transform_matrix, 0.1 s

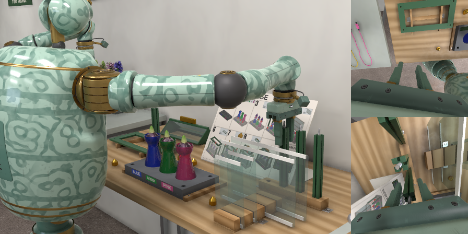R 575 -434 181, 0 0 -100, -100 3 0, 42. L 402 408 317, 0 0 -100, -34 -94 0, 34. Base. Camera -521 -1230 600, 62 74 -24, 76 -65 -5
right matrix: -0.028 -1.000 0.000 0.575 -1.000 0.028 -0.003 -0.434 0.003 0.000 -1.000 0.181; gripper: 0.042
left matrix: 0.940 -0.341 -0.001 0.402 -0.341 -0.940 -0.001 0.408 -0.001 0.001 -1.000 0.317; gripper: 0.034
base: 0.000 0.000 0.000

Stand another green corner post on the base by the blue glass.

right matrix: -0.028 -1.000 0.005 0.575 -1.000 0.028 0.003 -0.434 -0.003 -0.005 -1.000 0.181; gripper: 0.002
